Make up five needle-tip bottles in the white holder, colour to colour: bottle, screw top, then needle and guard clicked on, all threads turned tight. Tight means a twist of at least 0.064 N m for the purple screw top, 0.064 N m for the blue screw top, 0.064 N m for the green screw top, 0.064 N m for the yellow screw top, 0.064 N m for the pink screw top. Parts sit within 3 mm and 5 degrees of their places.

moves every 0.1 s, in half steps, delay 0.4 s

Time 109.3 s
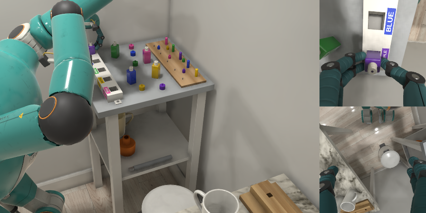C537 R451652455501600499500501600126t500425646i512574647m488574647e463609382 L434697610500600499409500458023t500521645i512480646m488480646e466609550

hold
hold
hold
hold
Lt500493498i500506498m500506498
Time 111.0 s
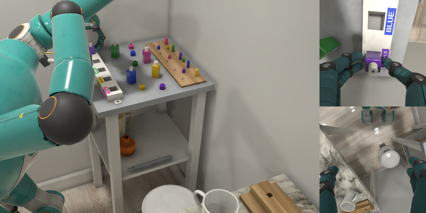C537 R451652455501600499500501600126t500425646i512574647m488574647e463609382 L434697610500600500409500458039t500529645i512473646m488473646e466609549

L500486500
L500472500
L500464500
L505464495
L537476463500498500500
L571490430500496500500
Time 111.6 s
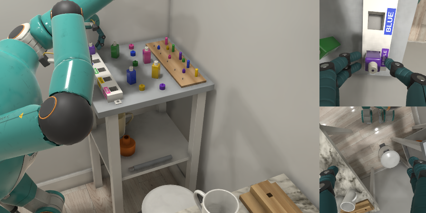C537 R451652455501600499500501600126t500425646i512574647m488574647e463609382 L434696610500600500409500457042t500530645i512471646m488471646e466609549

L582496418500492500500
L577496423500490500500
L574496427500492500500e503514404
L574496427500492500500
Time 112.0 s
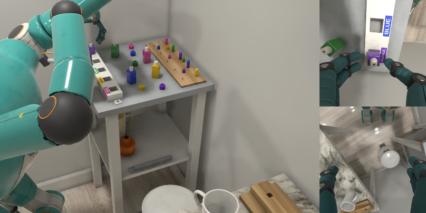C537 R451652455501600499500501600126t500425646i512574647m488574647e463609382 L438689607500600500410500457042t500530645i512471646m488471646e467607542

L574496427498490500500
L574496429498490500500
L571498432498492500500
L564502437500492500500
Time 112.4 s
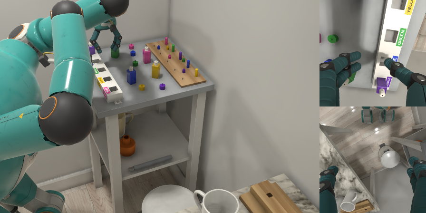C537 R451652455501600499500501600126t500425646i512574647m488574647e463609382 L455688590500600501412500452042t500530645i512471646m488471646e470611519

L545508455500492500500
L526514477498494500500
L510510492498496498500
hold
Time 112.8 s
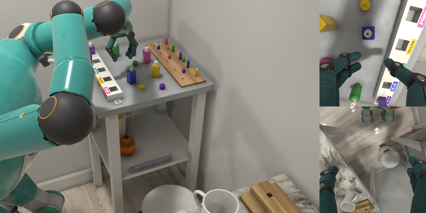C537 R451652455501600499500501600126t500425646i512574647m488574647e463609382 L472687574500600500416500446042t500530645i512471646m488471646e469616500

hold
L500500500
hold
L502506500
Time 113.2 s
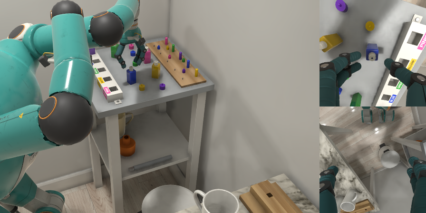C537 R451652455501600499500501600126t500425646i512574647m488574647e463609382 L479689567500600500419500442042t500530645i512471646m488471646e468620494

L502514498e502502502
L502526498e504508501
L500532500e506512501
L500532500
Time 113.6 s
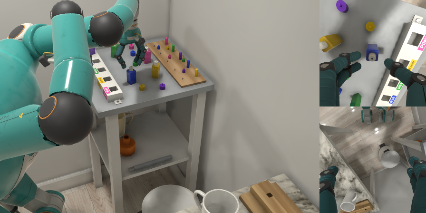C537 R451652455501600499500501600126t500425646i512574647m488574647e463609382 L479689567500600500419500442042t500530645i512471646m488471646e468620494

L500528500
L500520500
L500510500
L500504500500498500500
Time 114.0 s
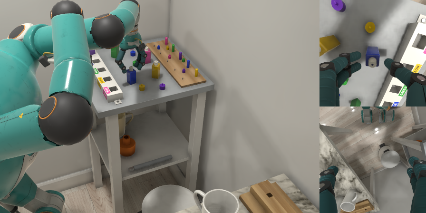C537 R451652455500600499500501600126t500425646i512574647m488574647e463609382 L479695567500600500419500442042t500530645i512471646m488471646e469622494

hold
hold
Lt500496500i500504500m500504500
Lt500495500i500505500
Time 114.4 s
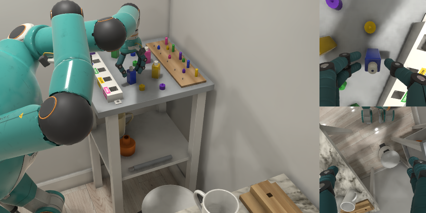C537 R451652455501600499500501600126t500425646i512574647m488574647e463609382 L479699567500600500419500442042t500530645i512471646m488471646e470624495

Lm500505500
Lt500495500i500505500m500504500
Lt500496500i500504500m500504500
Lt500496500i500504500m500504500
Lt500496500i500504500m500504500
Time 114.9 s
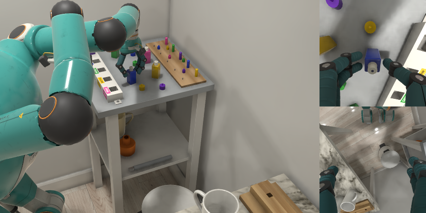C537 R451652455501600499500501600126t500425646i512574647m488574647e463609382 L479699567500600500419500441036t500527645i512474646m488474646e470625495

Lt500496500i500504500m500504500
Lt500501500i500499500m500501500
Lt500496499i500502499m500502499
Lt500492497i500506498m500505498
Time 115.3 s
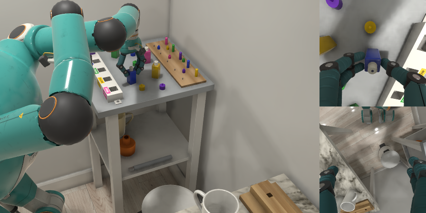C537 R451652455501600499500501600126t500425646i512574647m488574647e463609382 L479699567500600500419500441026t500522645i512479646m488478646e470625495

Lt500488496i500508498m500508498
Li500508498
Li500508498m500508498
hold
hold
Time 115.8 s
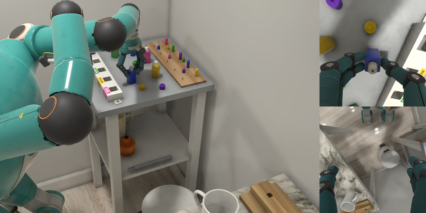C537 R451652455501600499500501600126t500425646i512574647m488574647e463609382 L479699567500600500419500441025t500521645i512479646m488479646e470625494

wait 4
L500496500
L500486500
L498478502
L483470512500504500500
L466466525500506500500
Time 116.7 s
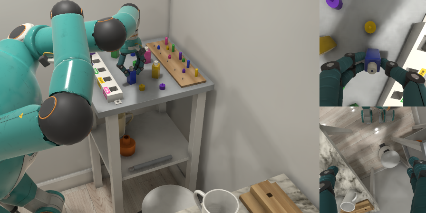C537 R451652455501600499500501600126t500425646i512574647m488574647e463609382 L479699567500600500419500441023t500520645i512480646m488479646e470625495

L448470539500508500500
L433480550500510500500e503462550
L426486553500512500500
L426488555500512500500
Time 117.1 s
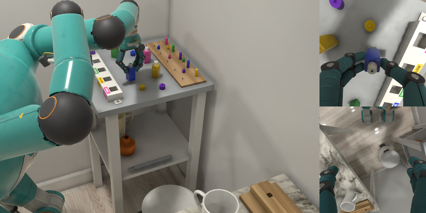C537 R451652455500600499500501600126t500425646i512574647m488574647e463609382 L477694568500600500419500442023t500520645i512480646m488479646e469622495

L426490555502510502500
L428490553502510502500
L434492548500510500500
L441496542500510500500e487472567
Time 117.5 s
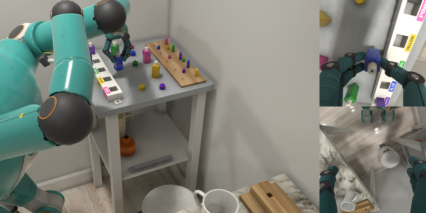C537 R451652455501600499500501600126t500425646i512574647m488574647e463609382 L464689578501600500415500448023t500520645i512480646m488479646e470614506

L460504530502510500500
L480510516502508500500
L492508506
L498504502500500502500
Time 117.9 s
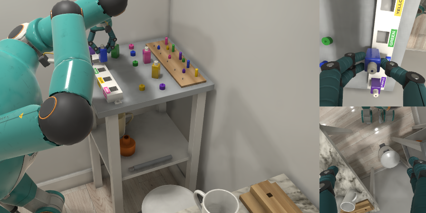C537 R451652455500600500500500600126t500425646i512574647m488574647e463609382 L448687590500600500411500455023t500520645i512480646m488479646e469609521

hold
hold
hold
L500502498
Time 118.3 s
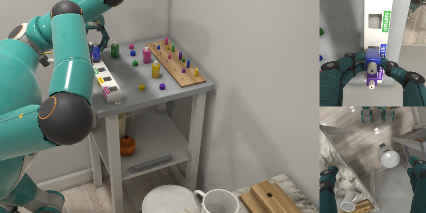C537 R451652455500600499500501600126t500425646i512574647m488574647e463609382 L442689594500600500408500460023t500520645i512480646m488479646e468606528

L499506496500498500500
L498508498
L500508500
L500508500
L500510500
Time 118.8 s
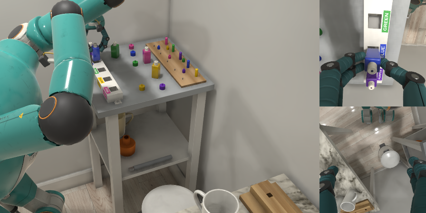C537 R451652455501600499500501600126t500425646i512574647m488574647e463609382 L442689594500600500409500460023t500520645i512480646m488479646e468606528

L500510500
L500510500
L500510500
L500508500
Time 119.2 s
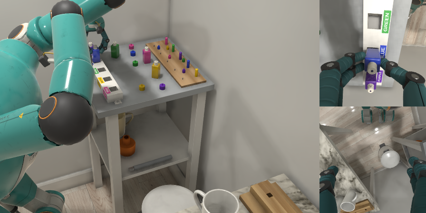C537 R451652455501600499500501600126t500425646i512574647m488574647e463609382 L442691594500600500409500459023t500520645i512480646m488479646e469607529

L500508500
L500510500
L500510500
L500508500
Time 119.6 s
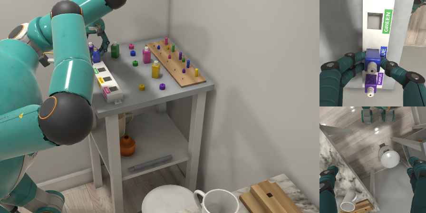C537 R451652455501600499500501600126t500425646i512574647m488574647e463609382 L442693594500600500409500459023t500520645i512480646m488479646e469608530

L500506500
L500506500
L500506500
L500504500
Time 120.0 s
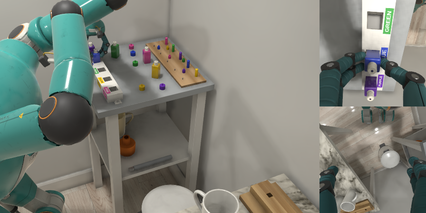C537 R451652455501600499500501600126t500425646i512574647m488574647e463609382 L442695594499600500409499459023t500520645i512480646m488479646e470609530

L500504498
L500506498
hold
L500500500
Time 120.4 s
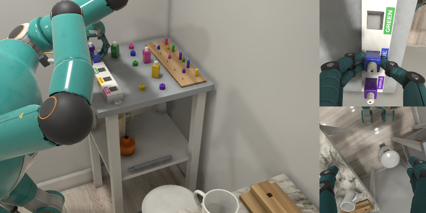C537 R451652455501600499500501600126t500425646i512574647m488574647e463609382 L442697594500600500409500459023t500520645i512480646m488480646e470610531

hold
hold
L500500500
hold
hold
